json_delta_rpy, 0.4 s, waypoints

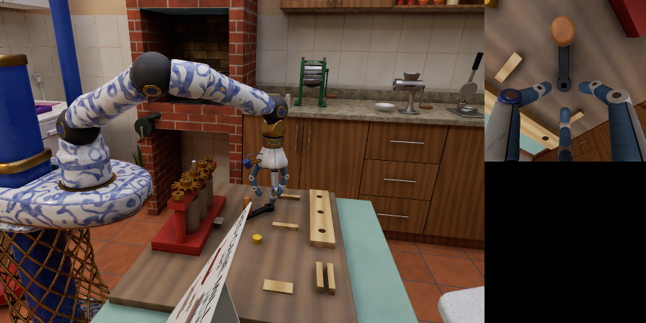R 602 82 72, 0 0 -100, -32 95 0, 50, tips 0 -33 147, 28 17 146, -28 16 147. Base. Camera 688 -783 496, -18 92 -35, 98 20 1

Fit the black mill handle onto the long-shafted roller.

{"arm": {"position": {"x": 0.1, "y": -2.9, "z": -31.6}, "rotation": {"roll": 0.0, "pitch": 0.0, "yaw": 0.5}, "grip": 0.26, "thumb": {"thumb_x": 0.0, "thumb_y": 7.0, "thumb_z": 0.0}, "index": {"index_x": -5.0, "index_y": -2.7, "index_z": 0.0}, "middle": {"middle_x": 6.6, "middle_y": -3.8, "middle_z": 0.0}}, "base": {"forward": 0.2, "left": -0.2, "turn_left": 0.0}}
